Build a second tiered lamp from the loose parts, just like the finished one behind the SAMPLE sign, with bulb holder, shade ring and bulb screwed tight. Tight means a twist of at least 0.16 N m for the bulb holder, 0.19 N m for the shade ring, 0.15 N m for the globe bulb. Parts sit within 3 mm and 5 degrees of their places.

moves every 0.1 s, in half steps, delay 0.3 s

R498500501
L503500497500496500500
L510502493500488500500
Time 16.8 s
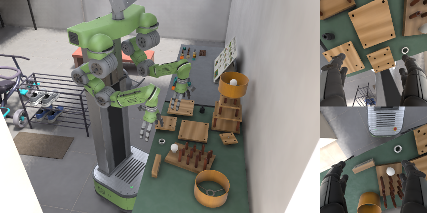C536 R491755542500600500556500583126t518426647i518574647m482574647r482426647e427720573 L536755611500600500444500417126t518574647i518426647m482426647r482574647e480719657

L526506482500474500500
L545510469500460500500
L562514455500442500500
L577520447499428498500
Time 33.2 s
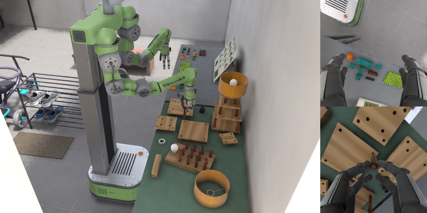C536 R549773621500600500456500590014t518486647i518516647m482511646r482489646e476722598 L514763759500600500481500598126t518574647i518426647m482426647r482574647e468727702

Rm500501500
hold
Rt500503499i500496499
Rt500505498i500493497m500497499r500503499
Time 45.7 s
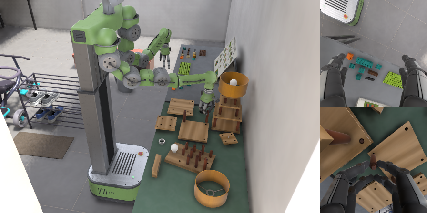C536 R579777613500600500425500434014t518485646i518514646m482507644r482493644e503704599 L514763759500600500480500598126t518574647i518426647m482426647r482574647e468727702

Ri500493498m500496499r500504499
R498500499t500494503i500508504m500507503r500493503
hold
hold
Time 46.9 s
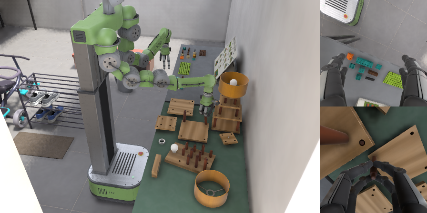C536 R580780612505600499436502424000t518491646i518507645m482508645r482492645e501707598 L514763759500600500481500598126t518574647i518426647m482426647r482574647e468727702

R504498491495472491500m500501501
R502498493496476493500
R500498494496486495500
hold
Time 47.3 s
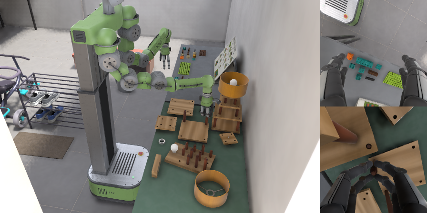C536 R581780610511599497452503412003t518490647i518509646m482509646r482491646e498710598 L514763759500600500481500598126t518574647i518426647m482426647r482574647e468727702

hold
hold
R496494501t500494500i500506500m500506500r500494500
R496490501t500489500i500512500m500511500r500488500
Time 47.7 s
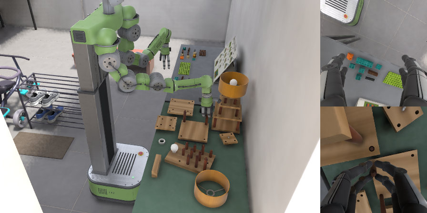C536 R582780609514599496460503409003t518490647i518509646m482510647r482491646e497711597 L514763759500600500481500598126t518574647i518426647m482426647r482574647e468727702

R496482499t500489500m500511500
R497474497r500492500
R497466497
R496462495i500502500
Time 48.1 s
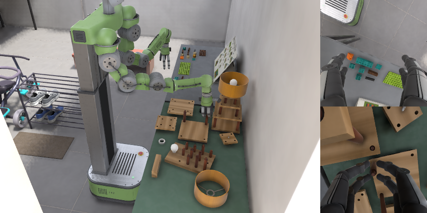C536 R581778610514599496460503409022t518481647i518518646m482518647r482482646e496711598 L514763759500600500481500598126t518574647i518426647m482426647r482574647e468727702

R492468488
R489476476
R483482455501500502500
R477486434501500504500
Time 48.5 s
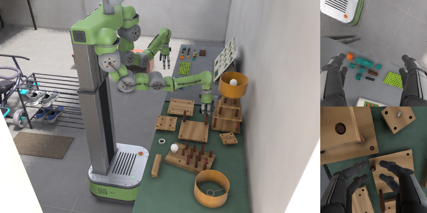C536 R581771608515599496460503409028t518478647i518522646m482522647r482478646e495709597 L514763759500600500481500598126t518574647i518426647m482426647r482574647e468727702

R467492405502502506500
R459498385502502506500
R453500372502502506500
R452502368500502508500
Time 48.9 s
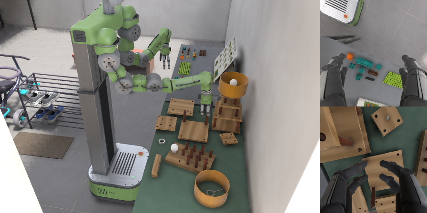C536 R577769596513599497459503409028t518478647i518522646m482522647r482478646e492710591 L514763759500600500481500598126t518574647i518426647m482426647r482574647e468727702

R452502368500502508500
R452502368500502508500
R452502366502502508500
R452502366502502506500
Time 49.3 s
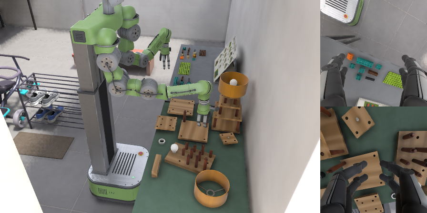C536 R567769569508600498458502409028t518478647i518522646m482522647r482478646e485712580 L513763759500600500481500598126t518574647i518426647m482426647r482574647e468727702

R452502366500502506500
R453502372500502506500
R457500385500502506500
R465500404
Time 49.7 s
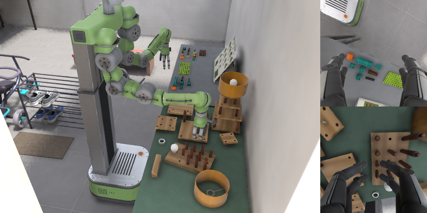C536 R557770542504600500457502410028t518478647i518522646m482522647r482478646e482711568 L514763759500600500481500598126t518574647i518426647m482426647r482574647e468727702

R475500434499500504500
R485500461
R491498482
hold
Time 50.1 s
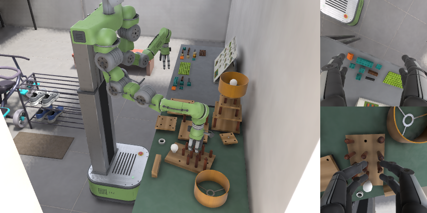C536 R550770521500600501456501410028t518478647i518522646m482522647r482478646e482709559 L514763759500600500480500598126t518574647i518426647m482426647r482574647e468727702

hold
hold
hold
hold
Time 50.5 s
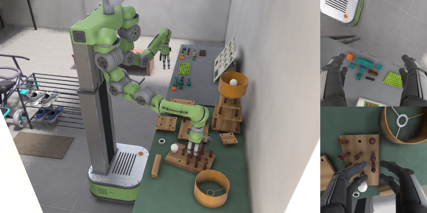C536 R549770519500600500456500410028t518478647i518522646m482522647r482478646e482708558 L514763759500600500481500598126t518574647i518426647m482426647r482574647e468727702

R498500501
R499500502
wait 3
R499510498
R499522498
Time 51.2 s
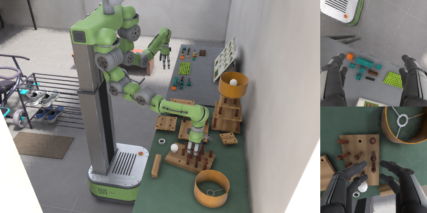C536 R549770520500600500456500410028t518478647i518522646m482522647r482478646e482708558 L514763759500600500481500598126t518574647i518426647m482426647r482574647e468727702

R499536498
R498542499
R498536499
R498524499
R498510501
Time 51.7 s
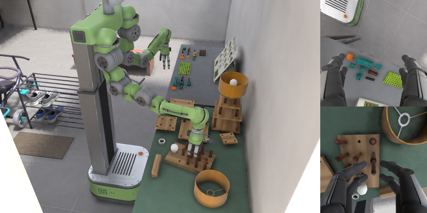C536 R550776520500600500456500410028t518478647i518522646m482522647r482478646e483711558 L514763759500600500481500598126t518574647i518426647m482426647r482574647e468727702

hold
hold
R498500501t500503500i500498500m500497500r500502500
R498502501t500505500i500496500m500495500r500504500
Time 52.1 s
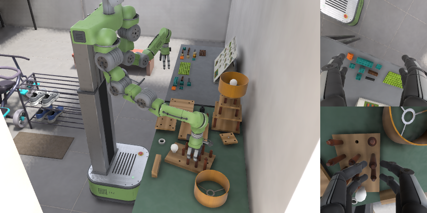C536 R550780519500600500456500410028t518478647i518522646m482522647r482478646e483712558 L514763759500600500481500598126t518574647i518426647m482426647r482574647e468727702

Rt500505500m500495500
Rt500505500i500496500m500495500r500504500
Rt500504500i500496500m500496500r500504500
Ri500496500r500504500
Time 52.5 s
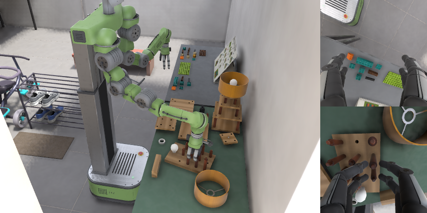C536 R550781520500600500456500410021t518483647i518519646m482518647r482481646e483713558 L514763759500600500481500598126t518574647i518426647m482426647r482574647e468727702

Ri500499500r500501500
Rt500505498i500494498m500494498r500505498
R498498499t500504498i500496498m500496498r500502499
R498488499t500505498i500495498m500496498r500503499
R498478501t500504499
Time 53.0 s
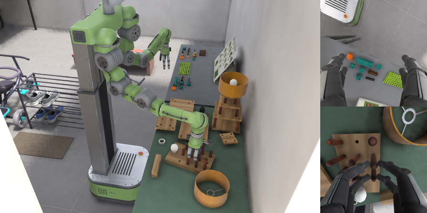C536 R550781520500600500456500410016t518485647i518517647m482514647r482485646e483713558 L514763759500600500481500598126t518574647i518426647m482426647r482574647e468727702

R498468501m500499500
R498464501i500494499
R498462501
R498462501
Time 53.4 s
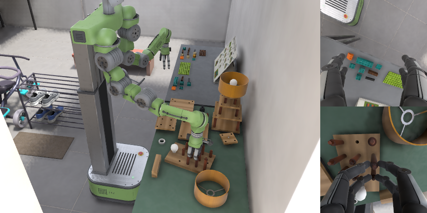C536 R550778519500600500456500410015t518486647i518517646m482509645r482488645e482711558 L514763759500600500481500598126t518574647i518426647m482426647r482574647e468727702

R497460505
R496452509
R498440530
R496432551
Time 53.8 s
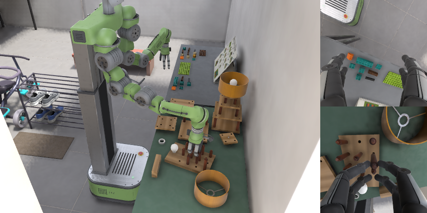C536 R550770520500600500456500410015t518486647i518517647m482509645r482488645e482708558 L514763759500600500481500598126t518574647i518426647m482426647r482574647e468727702

R492448583
R489472607
R482502621t500505498i500493497m500498499r500502499
R477520625
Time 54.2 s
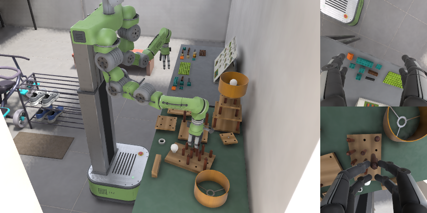C536 R549758527501600500456500410015t518486647i518517647m482509645r482488645e479705564 L514763759500600500480500598126t518574647i518426647m482426647r482574647e468727702

R468534623r500501500
R463538619r500501500
R454534617t500506498i500492498m500498500r500502500
R449528614
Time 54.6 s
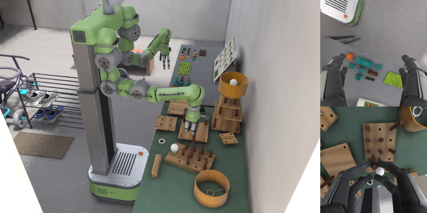C536 R546759552501600499456499410014t518486647i518516646m482508644r482489644e471710576 L514763759500600500480500598126t518574647i518426647m482426647r482574647e468727702

R453530598t500505498m500499500e452534530
R463538575t500504498i500493497m500501500r500499500
R478540541t500503499i500495498m500503501r500497501
R492534515t500503499i500496498m500504501r500496501
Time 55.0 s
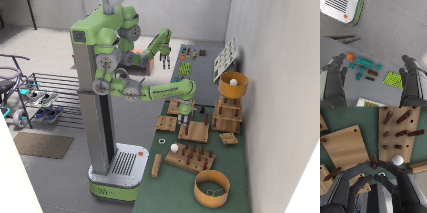C536 R537765576501600499456499410014t518487647i518516647m482506644r482491644e460717584 L514763759500600500480500598126t518574647i518426647m482426647r482574647e468727702

R497520503m500502501r500498501
Rt500505498i500494498m500499500r500501500
Rt500506498i500492498m500497499r500503499
Rm500497499
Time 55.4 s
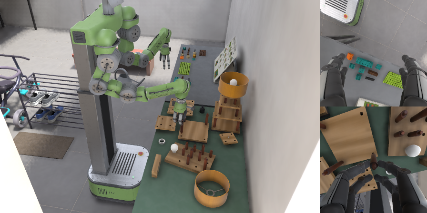C536 R533773584500600500456500410015t518486647i518517646m482509645r482488645e457721585 L514763759500600500481500598126t518574647i518426647m482426647r482574647e468727702

Ri500491497r500503499
Ri500492498r500501500
R499506498t500504498i500494498m500501500r500498500
R500516500t500503499i500495499m500502501r500497501
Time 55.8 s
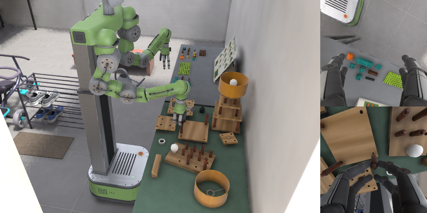C536 R533773584500600500456500410014t518487647i518516646m482507644r482491644e457721585 L513763759500600500481500598126t518574647i518426647m482426647r482574647e468727702

R498522501i500496498m500503501r500497501
R498524501i500495498m500502501
R498520499t500504499
R498518499r500501500
